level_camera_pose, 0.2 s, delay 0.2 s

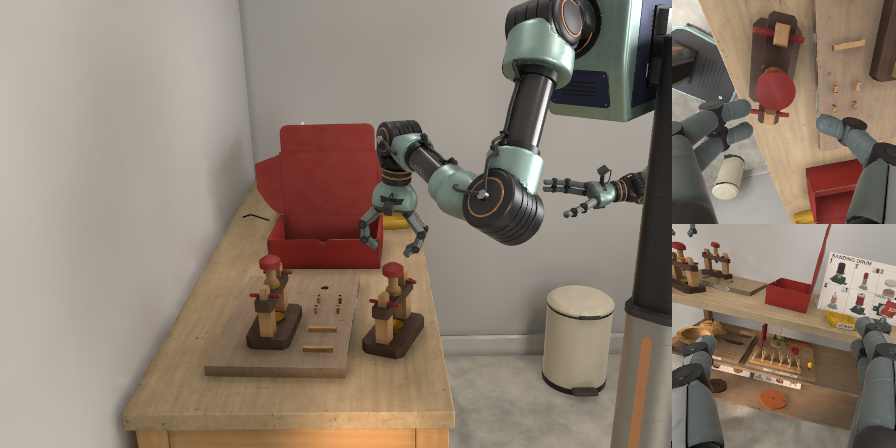R 577 589 1706, -100 7 -7, -8 -24 97, 126, tips 0 -75 146, 12 74 147, -12 74 147. L 89 527 1257, -8 100 5, -95 -9 31, 56, tips 0 38 136, 12 -36 137, -12 -36 136. Base. Camera 727, -2 35 94, 100 5 0
R644647676400507493492476597126t500500500i500500500m500500500 L522632564492600505405491531056t500500500i500500500m500500500 B500500500

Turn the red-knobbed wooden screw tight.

L520619585475594521409469527059t500501501i500498502m500498502
